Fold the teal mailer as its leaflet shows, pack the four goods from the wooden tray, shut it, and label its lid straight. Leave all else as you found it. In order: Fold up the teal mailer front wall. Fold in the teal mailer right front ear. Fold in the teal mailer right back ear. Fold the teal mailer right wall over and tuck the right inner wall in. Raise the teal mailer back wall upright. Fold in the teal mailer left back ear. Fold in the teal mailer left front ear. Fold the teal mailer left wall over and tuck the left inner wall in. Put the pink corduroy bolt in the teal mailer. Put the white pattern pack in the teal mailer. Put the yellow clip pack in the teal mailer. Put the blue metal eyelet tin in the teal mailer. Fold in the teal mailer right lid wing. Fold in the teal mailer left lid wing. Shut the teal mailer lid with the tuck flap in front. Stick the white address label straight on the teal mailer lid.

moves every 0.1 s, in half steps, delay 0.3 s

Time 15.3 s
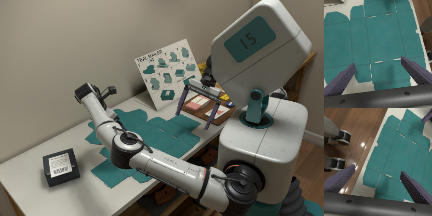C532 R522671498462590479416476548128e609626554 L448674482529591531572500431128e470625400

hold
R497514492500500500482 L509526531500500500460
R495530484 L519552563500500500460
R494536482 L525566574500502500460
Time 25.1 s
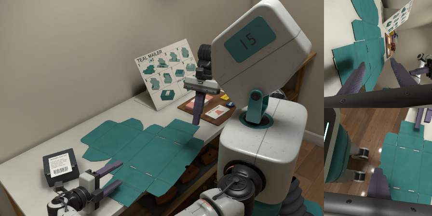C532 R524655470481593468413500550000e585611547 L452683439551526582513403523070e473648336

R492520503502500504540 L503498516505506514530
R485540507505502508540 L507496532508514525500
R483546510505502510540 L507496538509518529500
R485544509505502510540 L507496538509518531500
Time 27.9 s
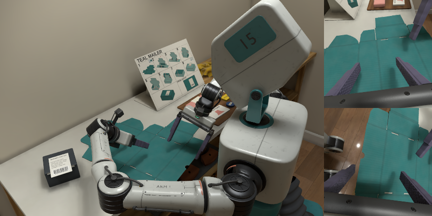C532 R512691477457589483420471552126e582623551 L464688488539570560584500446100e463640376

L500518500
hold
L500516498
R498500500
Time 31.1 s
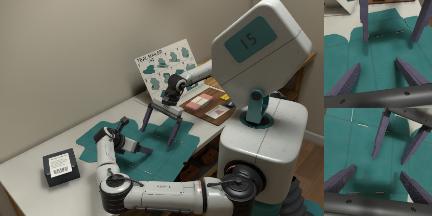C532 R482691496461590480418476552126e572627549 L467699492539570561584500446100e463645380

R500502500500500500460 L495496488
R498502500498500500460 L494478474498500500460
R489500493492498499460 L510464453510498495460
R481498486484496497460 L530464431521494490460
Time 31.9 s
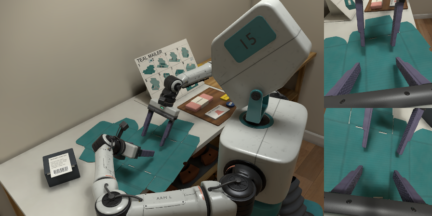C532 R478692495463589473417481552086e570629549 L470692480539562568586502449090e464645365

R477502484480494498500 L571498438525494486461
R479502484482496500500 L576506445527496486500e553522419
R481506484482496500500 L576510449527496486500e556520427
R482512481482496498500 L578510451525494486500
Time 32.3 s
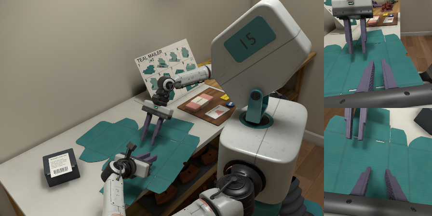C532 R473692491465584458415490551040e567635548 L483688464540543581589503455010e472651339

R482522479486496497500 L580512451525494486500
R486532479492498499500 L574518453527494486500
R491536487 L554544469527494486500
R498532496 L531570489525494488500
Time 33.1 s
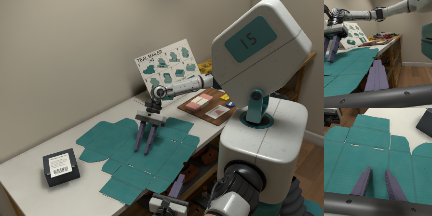C532 R467699485468576443413500549040e560645545 L510701447536501593593500464000e492664317

L460480524496500502500
L485466509494500503500
L494460503492498503500
L496458500492498503500
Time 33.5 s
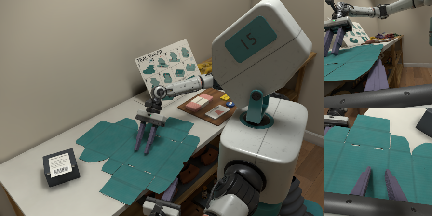C532 R467699485468576443413500549040e560645545 L502707451536500593593500464000e489671323

L492456503490500503500
L489462507490500505500
L490476505
R502528500504500500500 L496490502498500500500
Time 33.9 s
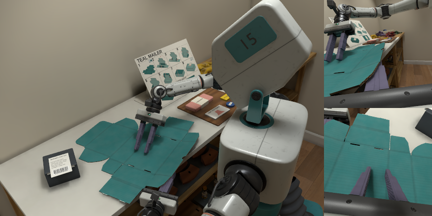C532 R467698485468576443413500549040e560645545 L501698452535506593594500465000e488665321

hold
hold
L491486507490502505500
L479472514481502508500
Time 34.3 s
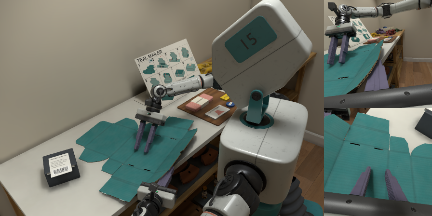C532 R467698485468575442413500549040e560645545 L500694453535510593594500465000e487661321

L472470519479500508500
L466474519483500508500
R502526500 L458478522487498507500
L456484522488498505500
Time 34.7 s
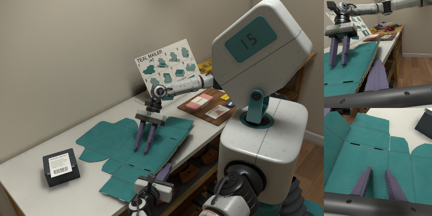C532 R467698485468575442413500549040e560645545 L497690454536520591593500464000e486657321

L454492524492500503500
L452498524494498503500
L454508524494498503500e478494528
L456520524496498502500e479496530
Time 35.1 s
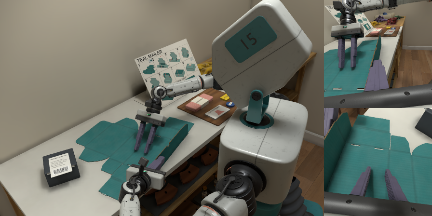C532 R467699485468576443413500549039e560646546 L490686459535530589593500464000e481652326

L460532520496498502500e484506523
L467538517e488512521
L477530510498496502500e493506513
Le498502502
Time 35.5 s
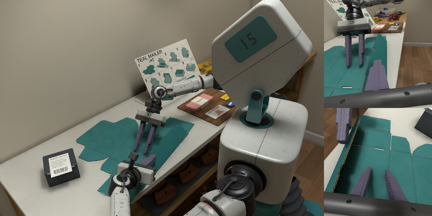C532 R467699485467576443413499549039e560646546 L482688463535534587593499463000e476651332

hold
hold
hold
hold
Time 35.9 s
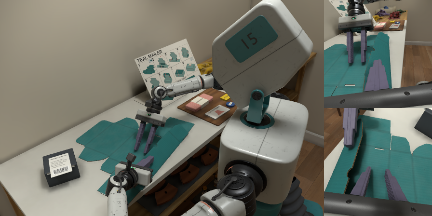C532 R467699485467576443413499549039e560646546 L480691464535535587593500463000e474652335

hold
hold
hold
hold
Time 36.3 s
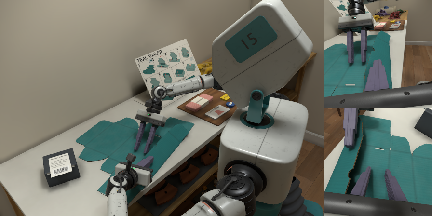C532 R467699485467576443413499549039e560646546 L479691465535535587593500463000e474653335

hold
hold
hold
hold
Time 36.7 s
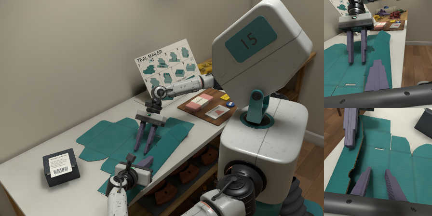C532 R467699485467576443413499549039e560646546 L479691465535535587593500463000e474653335

hold
hold
hold
L507484493
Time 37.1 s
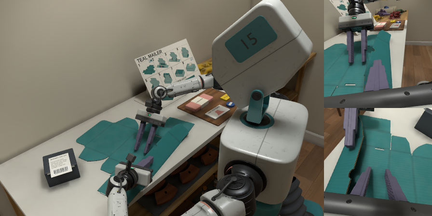C532 R467699485467576443413499549039e560646546 L479691465535535587593500463000e474653335

L523454482
L515428483
R506514499502498498540 L497422486498498498540
R506486499502498498540 L475446484495496486540
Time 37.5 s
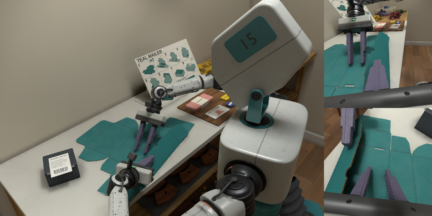C532 R467699485467575443413499549039e560646546 L481688463534535587593500464000e475652334

R508450499504500496540 L460474479490494477540
R516416505510500495540e504442500 L454488476487494471540
R535410511515500493540e510426499 L452494476487494469538
R553422509517502490534 L452502478487492471500
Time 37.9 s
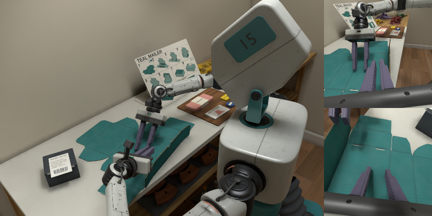C532 R467696485469576443413500549040e560645546 L479674460534536587594492466021e478646329

R571438504517502488500 L454508478487492471500
R588466498519500488500 L454510478487492471500
R600492491519500488500 L452514476487492471500
R605504489517502488500 L452512478487492471500
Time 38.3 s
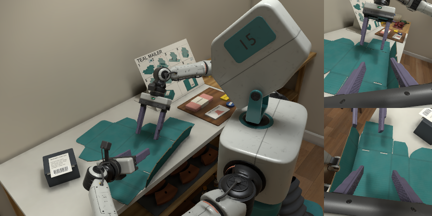C532 R476678487472584453413500550080e564631546 L468673454538537585591468473070e477645330

R599504489515502489500 L454510478487494471500
R560502493509500493500 L454510478487494471500e486498521
R518502498 L454510480488492473500e488496519
L471506488493494485500e493496511
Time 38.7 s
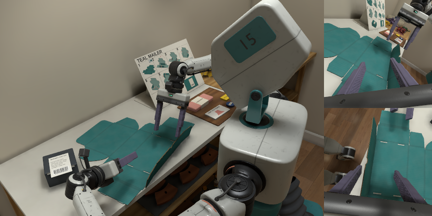C532 R499676485479591465414499551090e574623549 L458675449541535584582446482070e475646333

R500502498
L500502500500500500500
L500502500
hold
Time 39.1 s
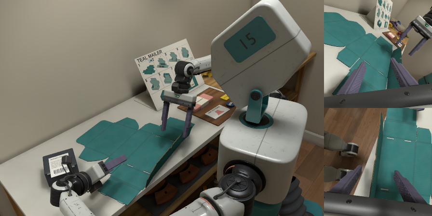C532 R503676485481593468414500551090e577622550 L450677446544534583573433489070e473645336

hold
hold
R500498500
hold
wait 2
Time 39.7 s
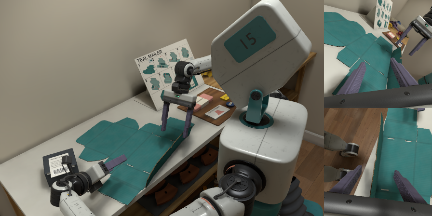C532 R503676484481593468414500551090e577622549 L450677446544534583573433489070e473645337

R498538502500500500470e500508502 L496500498495498490500
R494572505 L492500499492496481500
R492578505 L490500501492494479500
R492564505500500500460 L490500499490494479500
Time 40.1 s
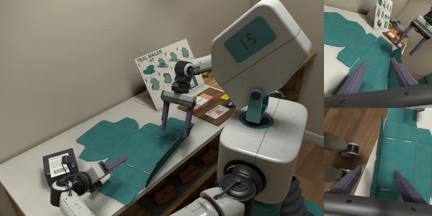C532 R503676484481593468414500551090e577622549 L450677446544534583572432490070e473645337

R498538502500500500460 L492500499490496479500
R500514500500500500460 L490500499490496479500
L490500499490494479500
L490498499492494479500
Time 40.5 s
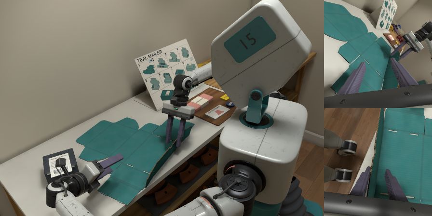C532 R502692485481593468414500550030e576627551 L448677445546533582560420498070e472645339

L490498499492494479500
L490500499490494479500
L490500499490496479500
R504496498 L490500499490496479500
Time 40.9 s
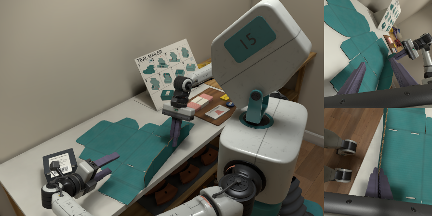C532 R502692485481593468414500550003e576628551 L446677445548530582546411506070e470645342

R521464486 L490500499490494479500
R542430472 L492500499492494479500
R551416467 L498502498490494479500
R551416467e524458494 L506508495490494477500
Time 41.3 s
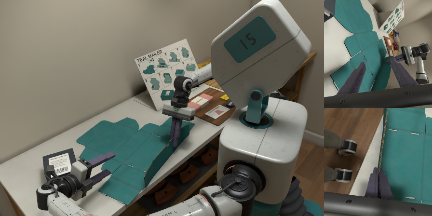C532 R503691485481593468414500551003e576628551 L443677445550529582530406515070e469645345

R551416465e523456492 L523516488495496484500
R549416466e521460490 L536524477
R549416468e517462488 L542522474e520496456
R548422470500498500500e515464487 L540520476
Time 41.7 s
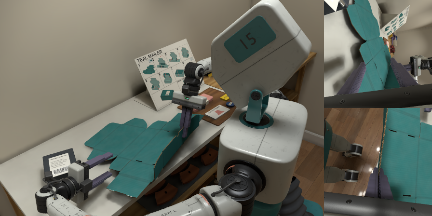C532 R514673478481593468414499551003e581620550 L444678444551526582513403522070e469646346

R528454481e509478491 L525512486
R509486493
hold
R498500500
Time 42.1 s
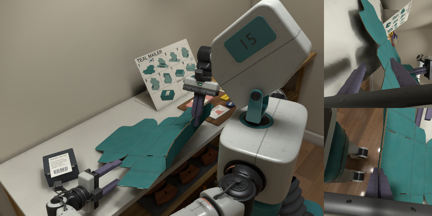C532 R524656471480593468414499550003e585611547 L452683439551526582513403522070e473646337

L502498502
L510500519506504495500
L519500534513508491500
L524500542515508491500
